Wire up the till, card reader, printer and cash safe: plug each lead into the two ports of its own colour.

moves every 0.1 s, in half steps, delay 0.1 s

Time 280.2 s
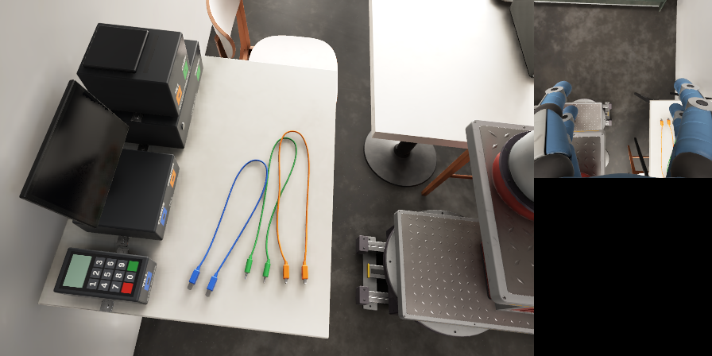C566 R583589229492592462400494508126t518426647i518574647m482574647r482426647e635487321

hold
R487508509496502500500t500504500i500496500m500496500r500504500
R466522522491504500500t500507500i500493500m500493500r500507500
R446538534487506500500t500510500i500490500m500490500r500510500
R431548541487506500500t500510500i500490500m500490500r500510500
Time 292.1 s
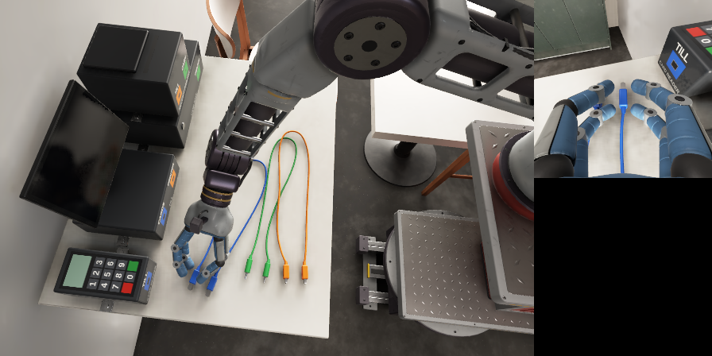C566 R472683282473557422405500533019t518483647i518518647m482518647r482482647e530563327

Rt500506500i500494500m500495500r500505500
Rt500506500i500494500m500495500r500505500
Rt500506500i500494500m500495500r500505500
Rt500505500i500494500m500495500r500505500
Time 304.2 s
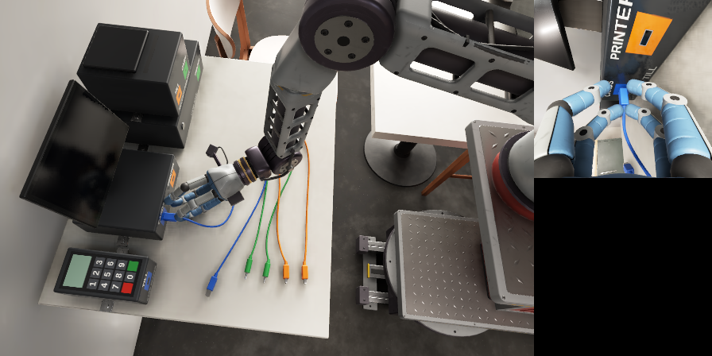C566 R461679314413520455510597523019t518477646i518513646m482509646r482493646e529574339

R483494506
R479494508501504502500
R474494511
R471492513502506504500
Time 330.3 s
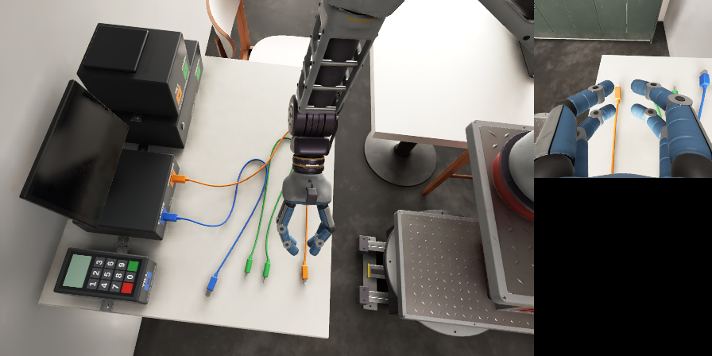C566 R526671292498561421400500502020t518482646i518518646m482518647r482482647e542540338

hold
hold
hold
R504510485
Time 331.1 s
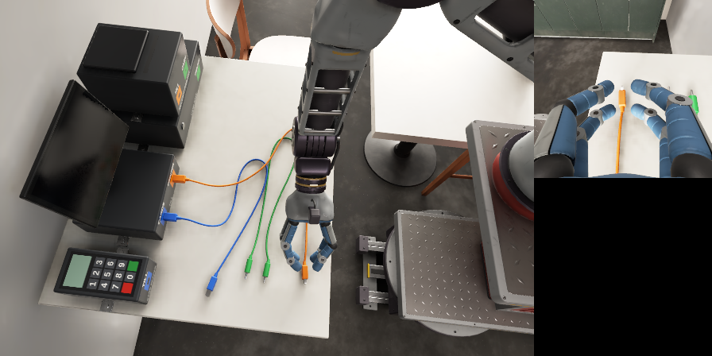C566 R529679286499562421400500501020t518482646i518518646m482518647r482482647e538546334

R500520496
R499510498
R500504500
hold
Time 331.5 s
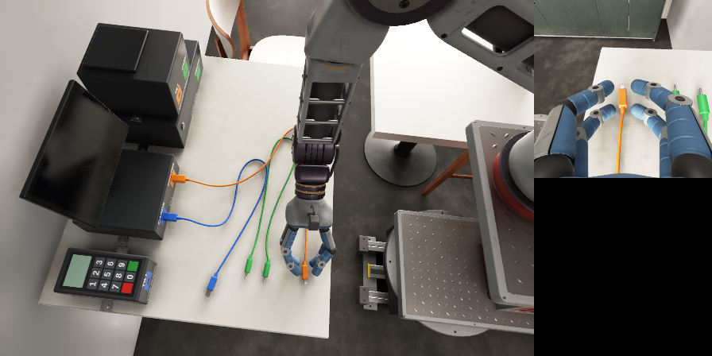C566 R529683285499561421400500501020t518482646i518518646m482518647r482482647e535551334

hold
R500502500t500501500i500499500m500498500r500502500
R500504500t500505500i500496500m500495500r500505500
hold
Rt500505500i500496500m500495500r500505500
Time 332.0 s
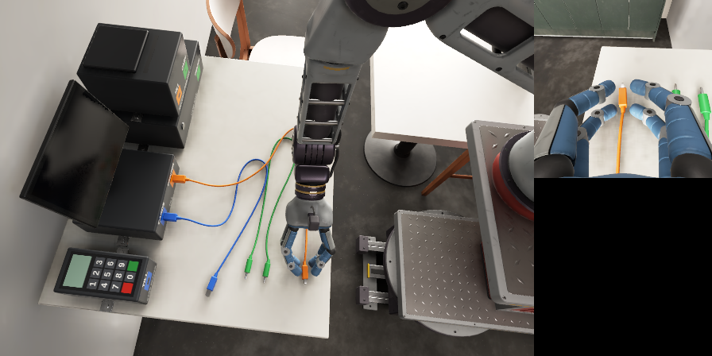C566 R529683285499561421400500501016t518485646i518516646m482516647r482485647e535551334

Rt500505500i500495500m500495500r500505500
Rt500505500m500495500r500505500
Rt500505500i500495500m500495500r500505500
Rt500505500i500495500m500494500r500505500
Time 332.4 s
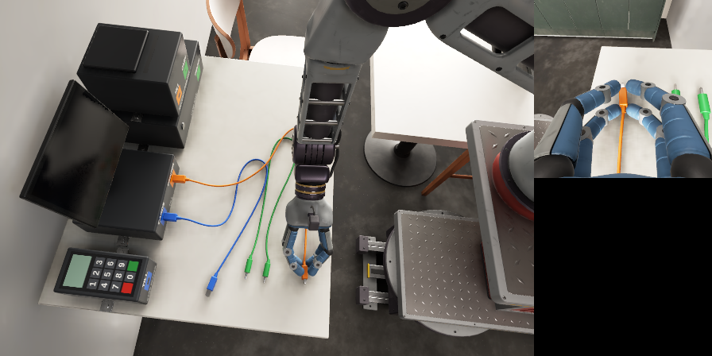C566 R529683285499562421400500501004t518491646i518511646m482511647r482490647e535551334

Rt500505500i500495500m500499500r500501500
Rt500503500i500495500
Rt500505500i500494500r500500499
R500500500t500506499i500494499
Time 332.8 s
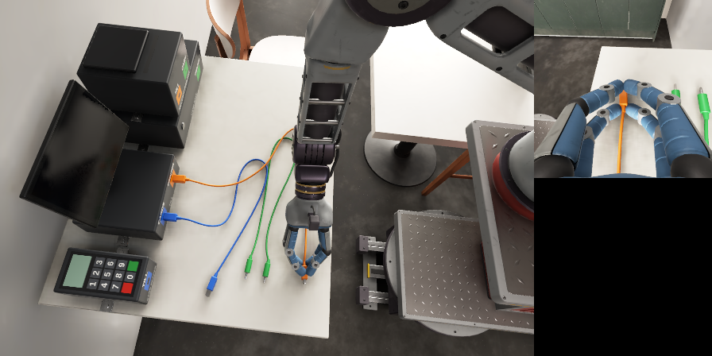C566 R529683285499562421400500501000t518494647i518508647m482511647r482490647e535551334

R500496500t500505499i500492499
R500488500t500511494i500483491m500484493r500516493
R500478500t500505497i500490495m500492497r500509497
R500470500t500512494i500482490m500484493r500516493
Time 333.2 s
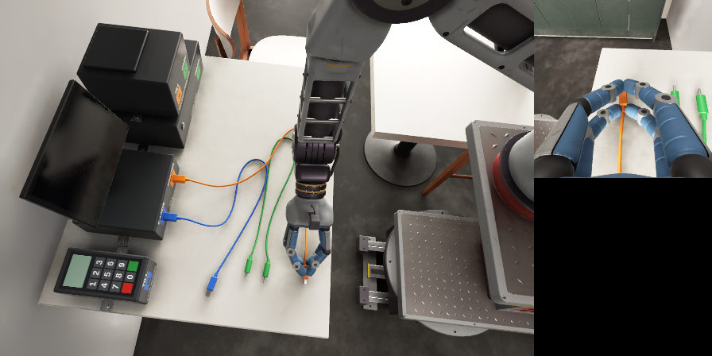C566 R529682285499562421400500501000t518496648i518507648m482509647r482492646e536550334

R500464500t500526483i500463474m500464477r500535477
R500462500t500538471i500450454m500451458r500549458
R500474500t500538468i500449450m500449453r500550454
Rt500537469m500450454
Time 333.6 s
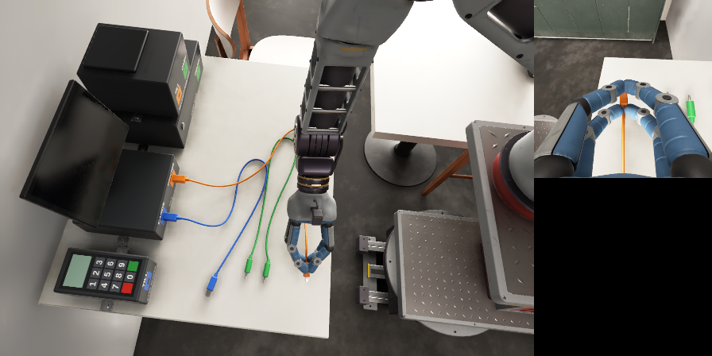C566 R529674285499562421400500501000t518498646i518506647m482509646r482493646e539543333

Rr500549455
Rt500536470
Rt500536471
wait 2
Rt500513490i500470479
Rt500479501i500510499
Ri500510499
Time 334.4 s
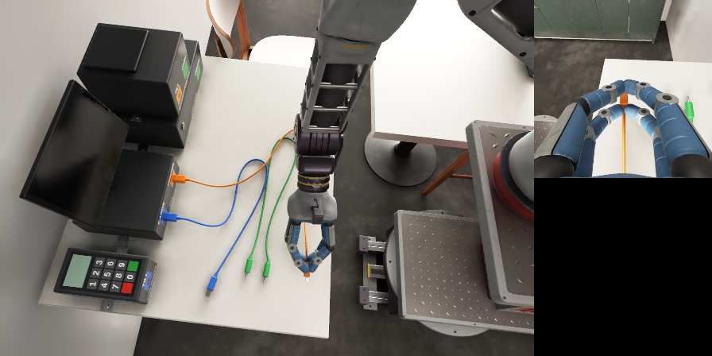C566 R529674285499562421400500501000t518496646i518505646m482509646r482493646e540542333

Ri500513501
Ri500512502
Ri500507501
hold
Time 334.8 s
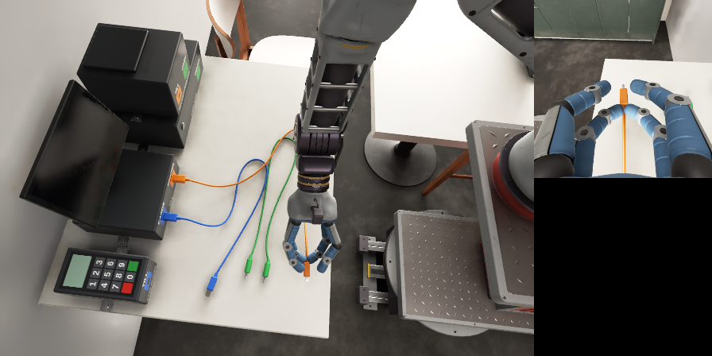C566 R529674285499562421400500501025t518478647i518518647m482509646r482493646e540542333

hold
hold
R488480517
R478464536498504496500
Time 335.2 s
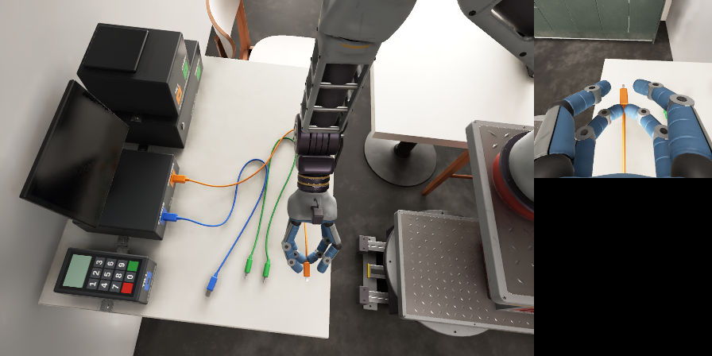C566 R529674285499562421400500501027t518477647i518521647m482509646r482493646e540542333

R473464545499514489500
R471476546500522482500
R471482548497526477500
R469486549495528476500
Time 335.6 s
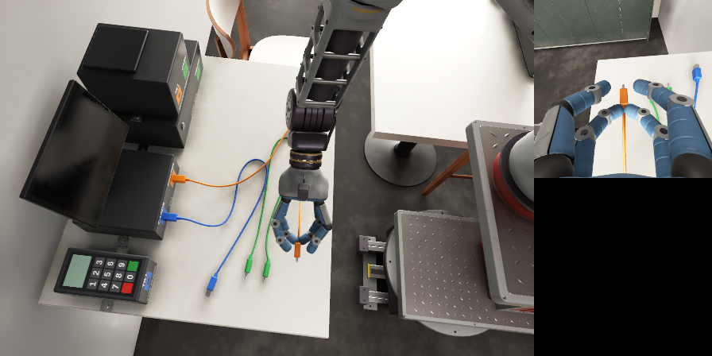C566 R523667294496561421401510512027t518477647i518521647m482509647r482493646e544537338

R469488549495530476500
R470488551495530476500
R470488551493530477500
R471490548490530476500
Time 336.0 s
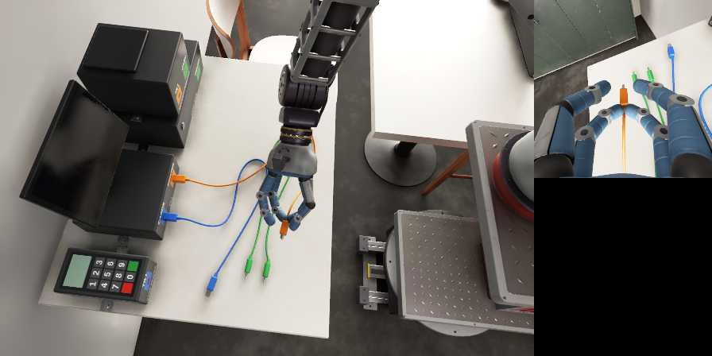C566 R516664305490559420409528532027t518477647i518521647m482509647r482493646e546537346

R472492547488530477500
R474492547489530479500
R476492546487530479500
R476492546487530478500
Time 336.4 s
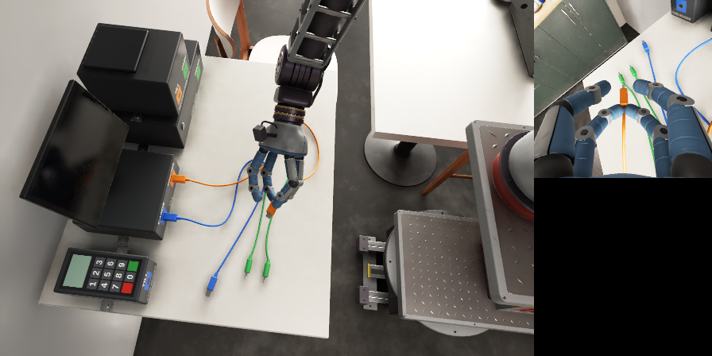C566 R510662315482555418424545547027t518477647i518521647m482509647r482493646e548538353

R476494546485530479500
R477492543484530481500
R478494545482530482500
R480494544482530482500
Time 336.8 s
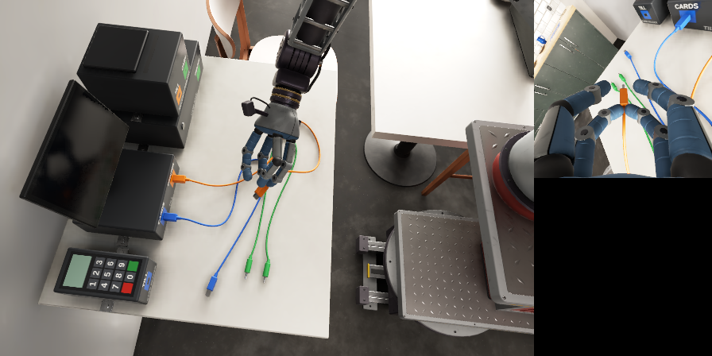C566 R505660325472549417444561556027t518477647i518521647m482509647r482493646e550541360

R480494544481530485500
R481494543481530485500
R481496543479530486500
R481494543478530487500
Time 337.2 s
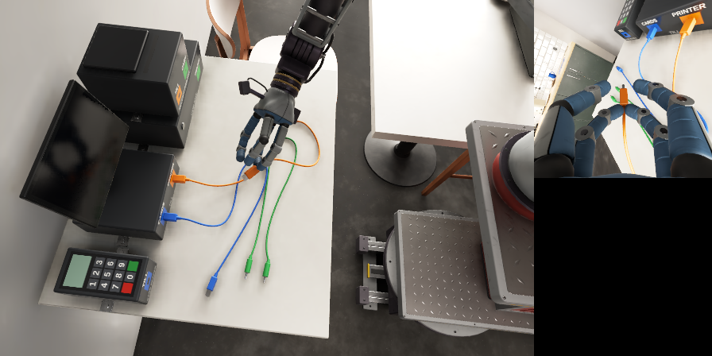C566 R500659334459541419465575556027t518477647i518521647m482509647r482493646e552544367

R481494543479530488500
R482494545479530488500
R482494545477530489500
R482494545476530492500
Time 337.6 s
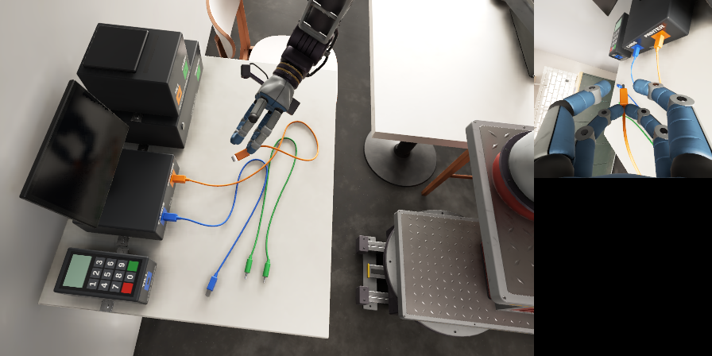C566 R496657344445533423483586548027t518477647i518521647m482509647r482493646e554547373

R481494543475530495500
R482496545475532495500
R480496546475530495500
R480494546476530496500
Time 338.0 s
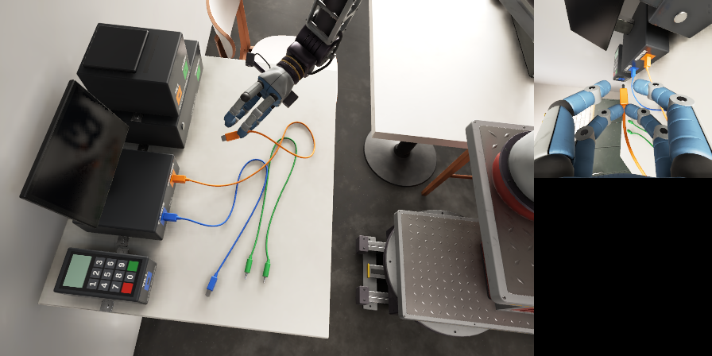C566 R491656353430522432497594534027t518477647i518521647m482509647r482493646e556551378

R479496547475530499500
R478496545473530500500
R476496546474530502500
R474498542477530503500
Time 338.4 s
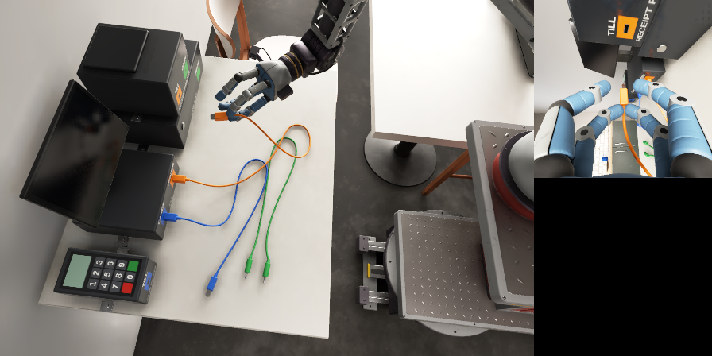C566 R486654364417511445503599515027t518477647i518521647m482509647r482493646e557556382

R474500538479526504500
R475504530483520502500
R470508524489512501500
R465508520
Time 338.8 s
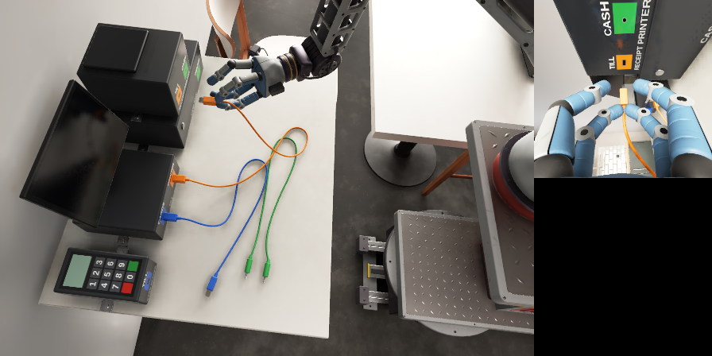C566 R481654372409503458503600501027t518477647i518521647m482509647r482493646e555561383

R476506510500502500500
hold
hold
hold
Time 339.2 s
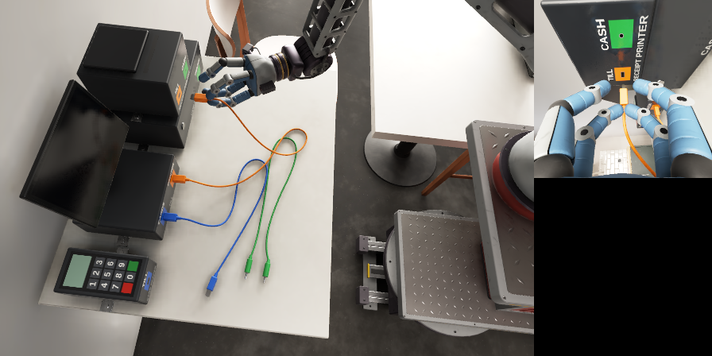C566 R476655374409503460503600500027t518477647i518521647m482509647r482493646e554563382

R500500500
hold
R496500502
R484500504504500500500
R476500505507498501500
R478500505506498499500
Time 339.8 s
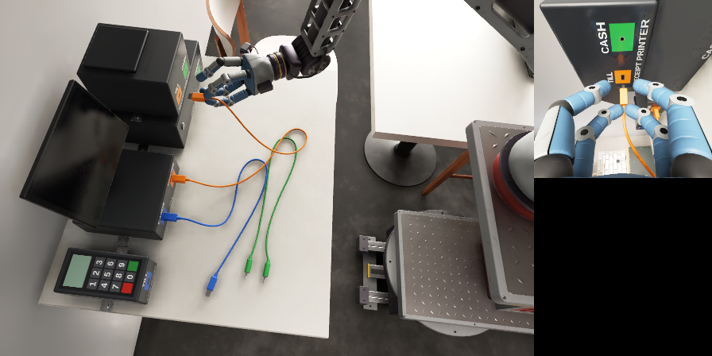C566 R474655374409503460503600502027t518477647i518521647m482509647r482493646e554563382

R482498505
R487498502
R492500502
R494500501
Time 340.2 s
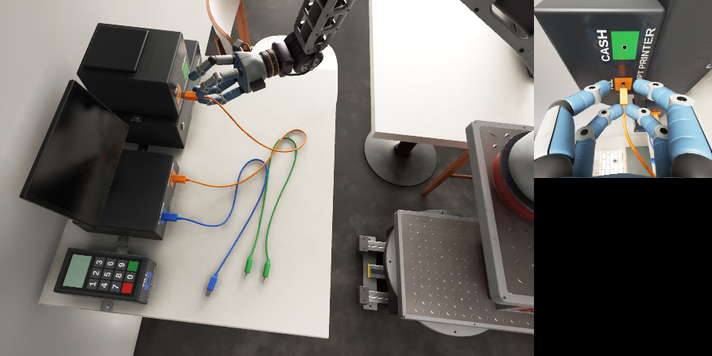C566 R471655375409505459503600504027t518477647i518521647m482509647r482493646e553564381

R494500501
R496500500
R497500499
hold
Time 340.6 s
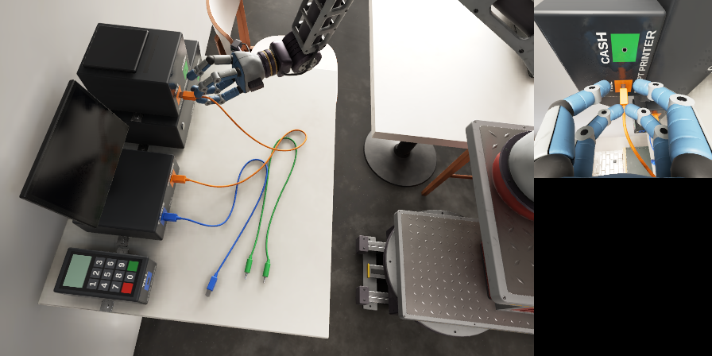C566 R470655375409505459503600504027t518477647i518521647m482509647r482493646e552564381

R496500502
hold
R494500501500502500500
R489500501
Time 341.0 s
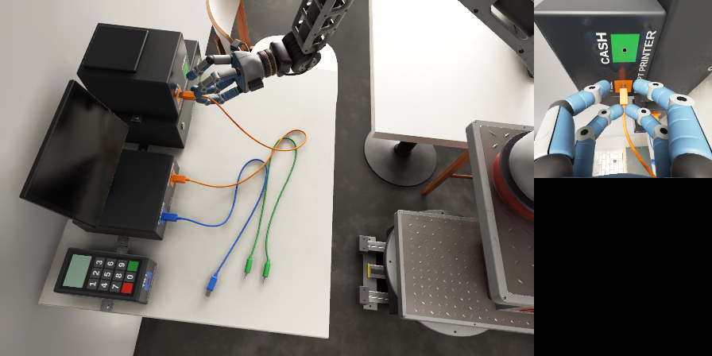C566 R470655375409505459503600504027t518477647i518521647m482509646r482493646e552564381

R487500502
R487500504
R486500503501504502500
R487500502
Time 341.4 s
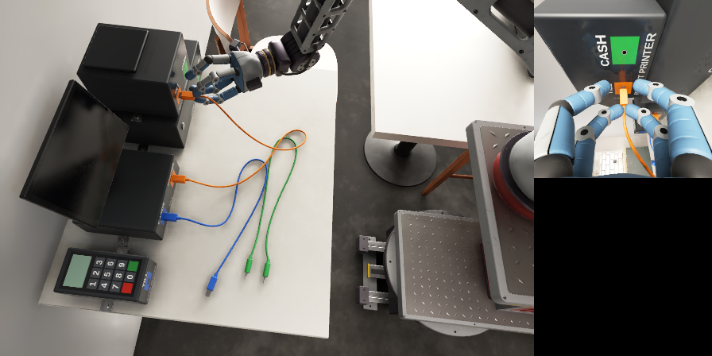C566 R469655375409505459503600504027t518477647i518521647m482509646r482493646e552564381

hold
hold
R484498504
R479498506500504500500
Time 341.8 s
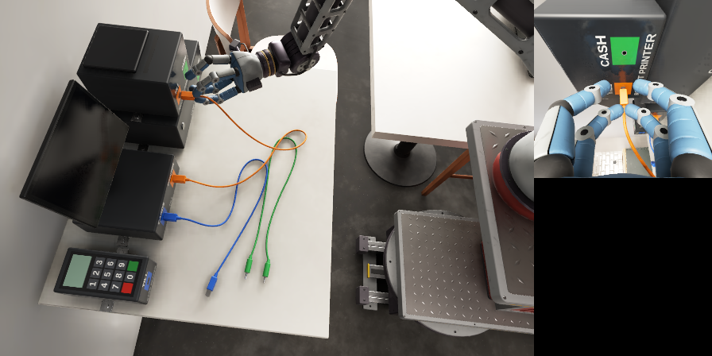C566 R469655375409504459503600504027t518477647i518521647m482509646r482493646e552565381

R476498505500506500500
R473498505
R472498507
R467498510501506502500
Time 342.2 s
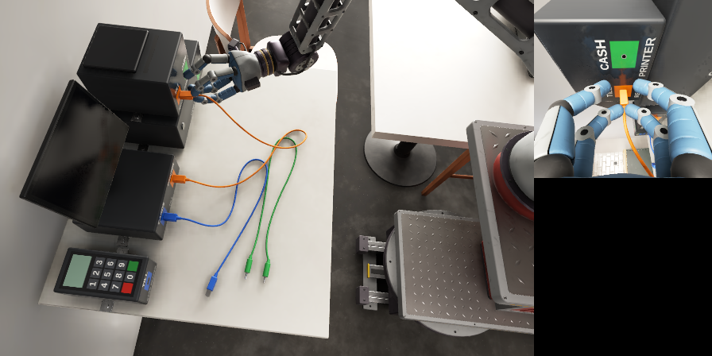C566 R468655376409505460503600503027t518477647i518521647m482509646r482494646e552565380

R463498512501508502500
R459498512
hold
R462498513
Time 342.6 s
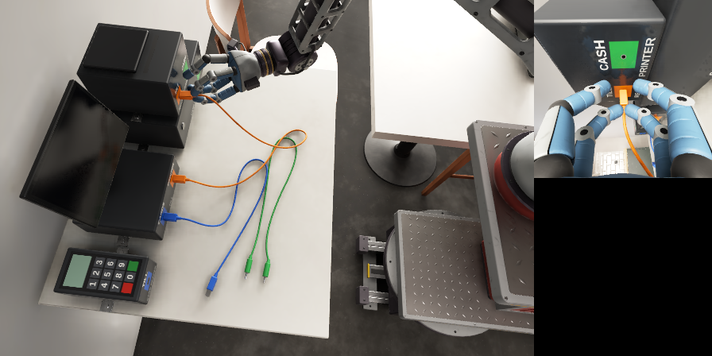C566 R468655376409504459503600503027t518477647i518521647m482509646r482493645e552566380

R474498506503508501500
R487498500503504501500
R494498496
R500498496501502502500
